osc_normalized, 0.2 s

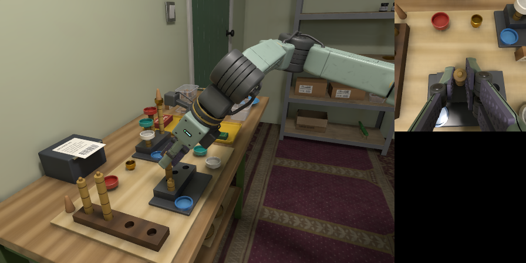R 686 398 98, 59 16 -79, 26 -97 0, 15. Camera 325 726 395, 58 -69 -43, -77 -63 -3

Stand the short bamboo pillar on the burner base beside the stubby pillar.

[0.001, -0.002, -0.008, 0.000, 0.000, 0.000, 0.83]
